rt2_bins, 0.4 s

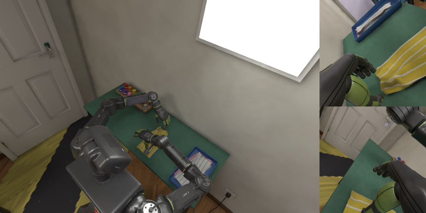R 359 150 78, 0 32 -95, 0 95 32, 96, tips 15 -12 123, 21 106 124, 4 106 126, -13 107 122, -28 104 102. L 566 156 73, 1 0 -100, 1 100 0, 53, tips 15 -13 124, 21 -81 126, 4 -80 125, -12 -80 121, -28 -83 109. Base. Camera -64 -327 1076, 54 43 -72, 66 -75 5

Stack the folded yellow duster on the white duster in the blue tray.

0 128 128 133 128 128 128 0 128 128 128 128 128 128 128 128 128 128 128 128 128 128 128 127 128 135 128 128 128 114 128 128 128 128 128 128 128 128 128 128 128 128 128 128 128 128 128 128
